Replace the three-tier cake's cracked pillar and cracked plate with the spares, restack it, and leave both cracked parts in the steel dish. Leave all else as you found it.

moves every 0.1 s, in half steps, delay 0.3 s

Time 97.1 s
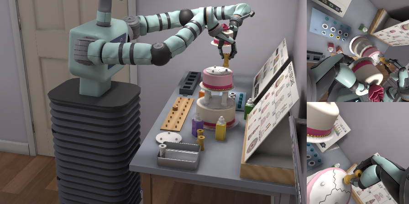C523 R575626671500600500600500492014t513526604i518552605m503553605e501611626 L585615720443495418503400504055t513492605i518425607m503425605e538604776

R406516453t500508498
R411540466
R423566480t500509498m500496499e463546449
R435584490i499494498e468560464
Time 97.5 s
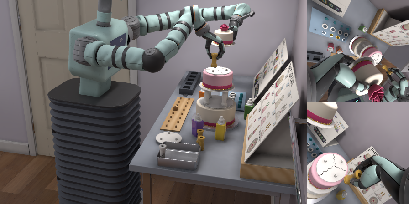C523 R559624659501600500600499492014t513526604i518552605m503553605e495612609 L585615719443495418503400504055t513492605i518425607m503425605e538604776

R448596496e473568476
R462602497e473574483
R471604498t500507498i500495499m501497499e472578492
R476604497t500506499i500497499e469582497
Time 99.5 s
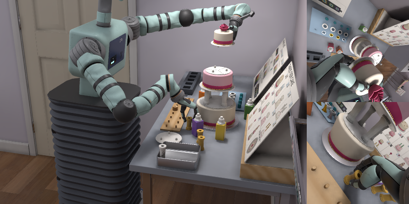C523 R536696655500600500600500491024t512521605i518557605m504558606e468658597 L585615719443495418503400504055t513492605i518425607m503425605e538604776

hold
Ri500501500
hold
R500498500
hold
R497496501
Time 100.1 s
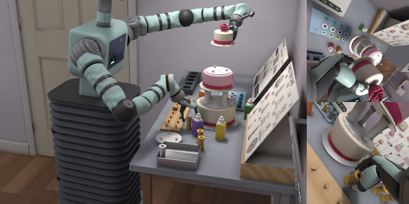C523 R536696655500600500600500491036t513515605i517564605m504564606e468658597 L585615719443495418503400504055t513492605i518425607m503425605e538604776

hold
hold
R497490498
R497482498
R498472499
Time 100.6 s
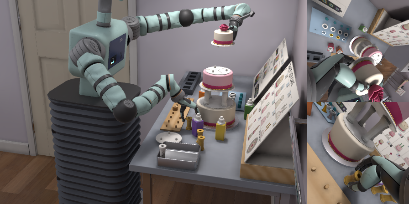C523 R537696655500600500600500491037t513515605i518564605m504564606e468658597 L585615719443495418503400504055t513492605i518425607m503425605e538604776

R497466501
R497470501
R498478499
hold
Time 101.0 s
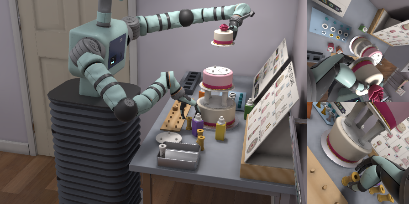C523 R537692655500600500600500491037t513515605i518564605m504564606e469657597 L585615719443495418503400504055t513492605i518425607m503425605e538604776

hold
hold
Rt500499500i500501500m500500499
R496496500t500494501i499507502m500492496
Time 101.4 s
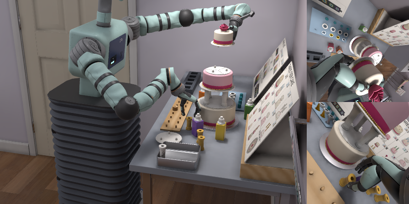C523 R537688655500600500600500491037t513515605i518564605m504564606e470655596 L585615719443495418503400504055t513492605i518425607m503425605e538604776

Rt500485501i498516501m500481483
Rt500479499i496519499m501474468
Rt500480498i496518497m502481463
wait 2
Rm500500495
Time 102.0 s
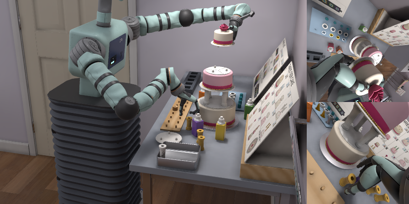C523 R536688655500600500600500491049t513499605i515581606m504541583e470655596 L585615719443495418503400504055t513492605i518425607m503425605e538604776

Rm500500498
R498490499t500508501i500495502
R498478499t500512497i500490499
R498458499t500515491i500489497
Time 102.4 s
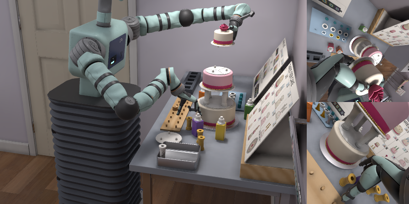C523 R536688655500600500600500491061t513490603i513589604m505537563e470655596 L585615719443495418503400504055t513492605i518425607m503425605e538604776

R498434499t500512487i500489490
R501414498t500510489i500489487 Lt500474494i501517499m500515498
R502402497499502502500t500511493i500490490
R505396496t500506497i500490495
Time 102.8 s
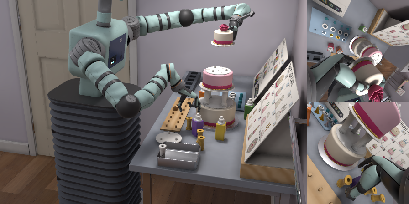C523 R537682655500600500600500491041t513504599i513578603m505537562e472653596 L585615719443495418503400504055t513492605i518425607m503425605e538604776

R510392495501502503500i500497499
R518394494501504503500
R524398496501504503500t500503500i500498499m500500499
R531400500501506503500t500501500i500498500m500499500 Lt502473495i499515500
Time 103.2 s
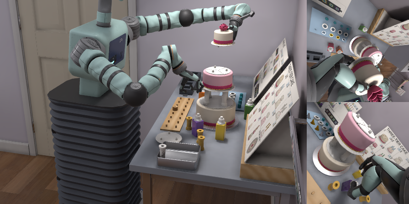C523 R538661654499600500600501490024t513514590i513565592m505537562e478640594 L585615719443495418503400504055t511492604i519425606m504425605e538604776

R541404507501506506500t500499500
R553416517501508506500t500502499i500496499m500500499
R566430527502508504500t500499500i500499500m500501500
R577448536501508503500t500502500i500497499m500500499e547470583
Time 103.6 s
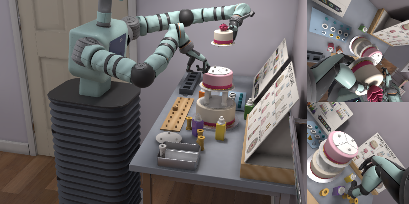C523 R545639654496600500599504486022t513515590i513563591m505536562e485622596 L585615719443495418503400504055t511492604i519425606m504425605e538604776

R583468545500510504500t501500501i500501501m500500501
R583492549501510503500
R579516547501508503500
R564536537500508500500i500501500 Lt503473495i500516500
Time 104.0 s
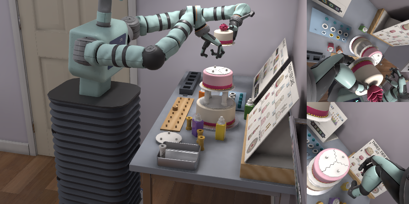C523 R561625661491600502598509480021t513516590i514561591m505537562e495609610 L585615719443495418503400504055t511492604i518425606m503425605e538604776

R543554525501506498500
R525554513
R510542504499502497500
R498526499
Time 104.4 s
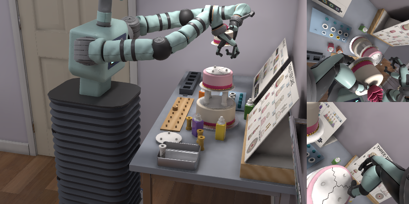C523 R577630671487599503596514474021t514516591i514562592m505537563e502607632 L585615720443495418503400504055t512492604i518425607m503425605e538604776

hold
hold
R496498500
hold
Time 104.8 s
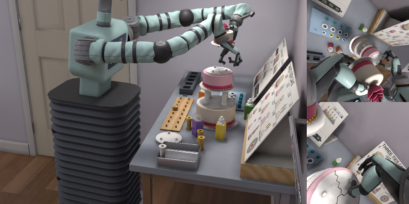C523 R580638672487599503595513473021t514516591i514562592m505537563e503611635 L585615719443495418503400504055t512492604i518425607m503425605e538604776

hold
hold
R493496496
Lt503473495i499516500
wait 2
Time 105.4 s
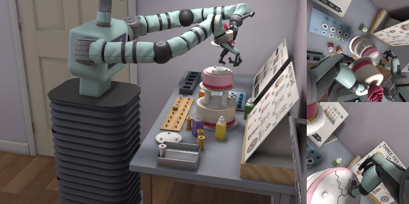C523 R580638672488599503595513473021t514516591i514562592m505537563e503611635 L585615719443495418503400504055t512492604i518425607m503425605e538604776

R496504500
R494510499
R494516499
R494520499
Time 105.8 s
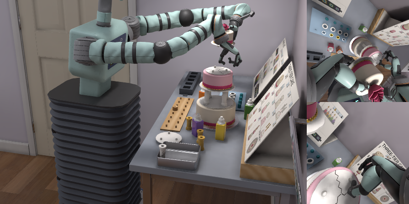C523 R580638672488599503595513473021t514516591i514562592m505537563e503611635 L585615719443495418503400504055t514492604i518425607m503425605e538604776

R494518499
R494512499t500503500i500497500
R494506499t500505500i500495500
R496502500
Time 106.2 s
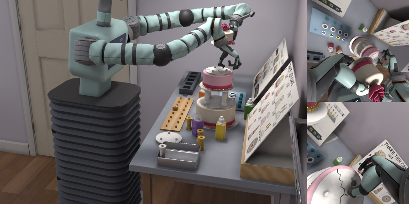C523 R579642672488599503596513473021t514516591i514562592m505537563e503614634 L585615719443495418503400504055t514492604i518425607m503425605e538604776

R497500498t500504500i500495500
Ri500495500
Ri501495500
Rt500502500i500497500
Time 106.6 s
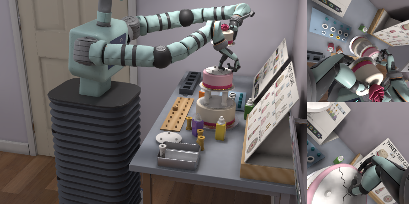C523 R579645672488599503595513473015t514519591i514559592m505537563e503616633 L585615719443495418503400504055t514492604i518425607m503425605e538604776

Rt500499500i500499500
Rt500501499i500497499m500500499
Rt501502499i501496498m500500497
Rt501504499i501495498 Lt500473495
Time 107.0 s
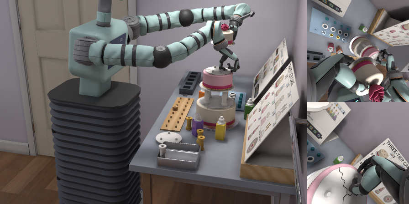C523 R579645672488599503595513473012t514521591i514555592m505537563e503616634 L585615719443495418503400504055t514492604i518425607m503425605e538604776

Rm500500497
Rt500505499i501494498m500500497
Rt500505498
Ri501493497m500500497
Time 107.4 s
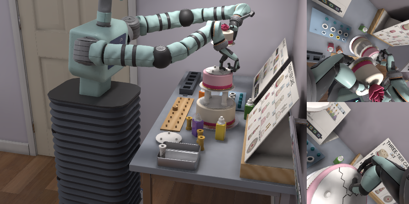C523 R579645672488599503595513473011t514522590i515554592m505537560e503616633 L585615719443495418503400504055t513492604i518425607m503425605e538604776

hold
hold
Rt500505498m500500498
R496496500
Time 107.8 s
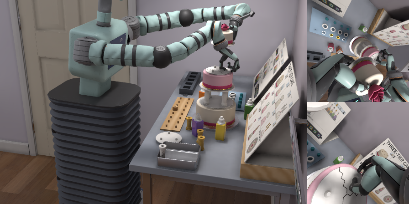C523 R579645672488599503595513473010t515523590i515555592m505537557e503616633 L585615719443495418503400504055t513492604i518425607m503425605e538604776

R496486500
R494474499m500501498
R494468499
R494470499
R495480497
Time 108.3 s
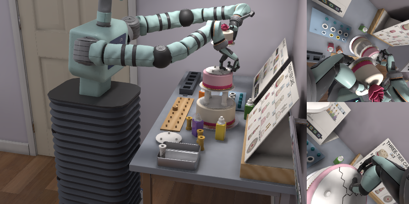C523 R579644672488599503595513473010t515523591i514554592m505537554e503615634 L585615719443495418503400504055t513492604i518425607m503425605e538604776

hold
R496496500
hold
hold
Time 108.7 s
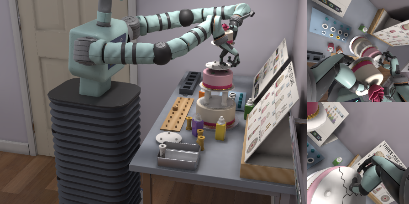C523 R579639672488599503595513473011t515523591i514554592m505538553e503612634 L585615720443495418503400504055t513492604i518425607m503425605e538604776

hold
R489492488500504500500
R480486476500508500500
R466482456500512500500
R453482435500514500500
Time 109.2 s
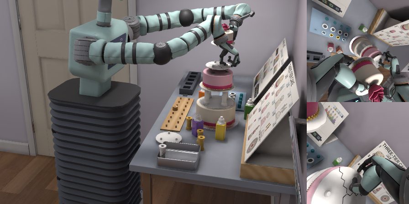C523 R579639672488599503595513473011t515523591i514554592m505538553e503612634 L585615719443495418503400504055t513492604i518425607m503425605e538604776

R445486418502514501500
R441494409501514503500
R442504407501516503500
R444514408499518502500
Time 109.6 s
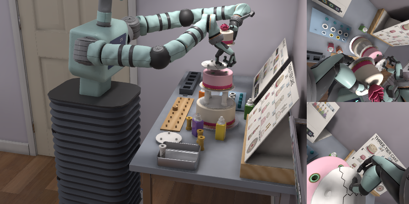C523 R572636661489599505593512464011t515523591i515554592m505538553e500613623 L585615719443495418503400504055t513492604i518425607m503425605e538604776

R447522408499518502500
R450530410501518503500
R452538411501518503500
R455544410501518503500e447532446
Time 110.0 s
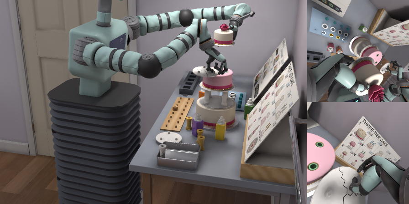C523 R560639641490599506588512453010t515523591i515554592m505538553e491615604 L585615719443495418503400504055t513492604i518425607m503425605e538604776

R455548413499520502500e447536453
R459552415499520502500
R461554419499518502500
R460558421499518502500
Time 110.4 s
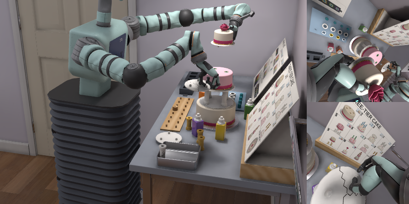C523 R550648622490599508580513442011t515523591i515554592m505538553e479620589 L585615719443495418503400504055t513492604i518425607m503425605e538604776

R462560422500520500500
R462562422500520500500
R460560424500520500500
R459558425500520500500
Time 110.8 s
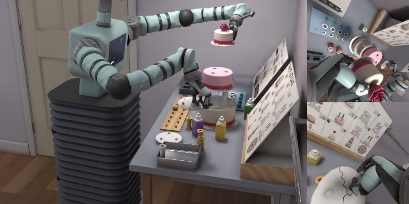C523 R541661604491599509571513430011t515523591i515554592m505538553e466627580 L585615719443495418503400504055t513492604i518425607m503425605e538604776

R459552430500520500500
R461542438500518500500
R471528456500516500500
R481516474499512502500
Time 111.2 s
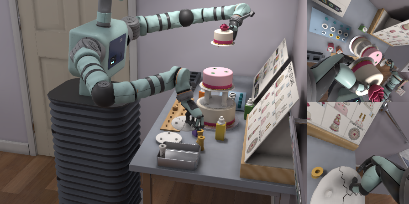C523 R533675587492599511559513421011t515523591i515554592m505538553e453632575 L585615719443495418503400504055t513492604i518425607m503425605e538604776

R489506491499506502500
hold
R497496501
Rt499504498i502492496
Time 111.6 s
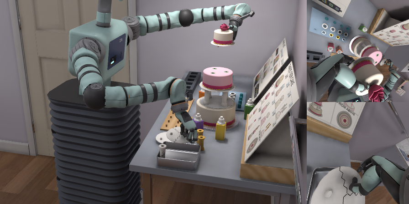C523 R528681578493599511551513415011t515523591i515554592m505538553e446633573 L584615719443495418503400504055t513492604i518425607m503425605e538604776

hold
hold
R499496502
R501496503
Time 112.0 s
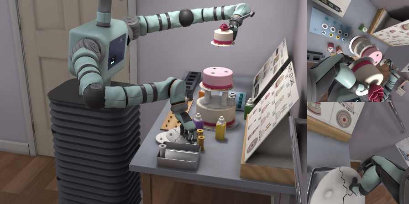C523 R528681578493599511550513415011t515523591i515554592m505538553e446633573 L585615719443495418503400504055t513492604i518425607m503425605e538604776

hold
hold
hold
R500508500496500495500
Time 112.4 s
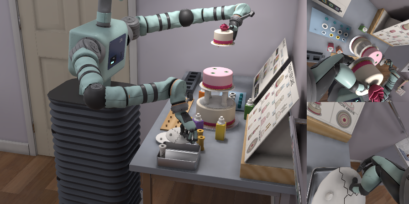C523 R528681579493599511550513415011t514523591i515554592m505538553e446634573 L585615719443495418503400504055t513492604i518425607m503425605e538604776

R501524498490500494500
R498542499485500490500
R496554502478500486500
R495554504478500486500
R496548507481500488500i500494498
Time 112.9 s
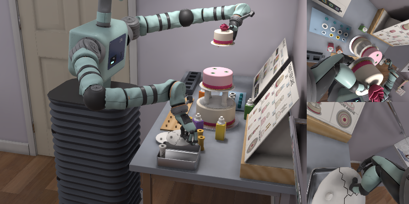C523 R528684578495600508550509414011t514523591i515554592m505538553e446635574 L585615719443495418503400504055t513492604i518425607m503425605e538604776

R495534504t500501499i500498499
R496520502497500498500t500499500i500501500
R497510501t500498500
Rt499497500i500502500
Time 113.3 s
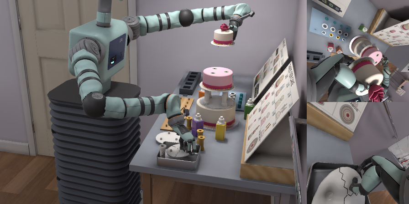C523 R528696578504600492550491414011t514523591i515554592m505538553e444644576 L585615719443495418503400504055t513492604i518425607m503425605e538604776

Rt499496500i499505500m500499502
Rt500495500i499508500m500499505
Rt500496500m500498506
Rm500499506
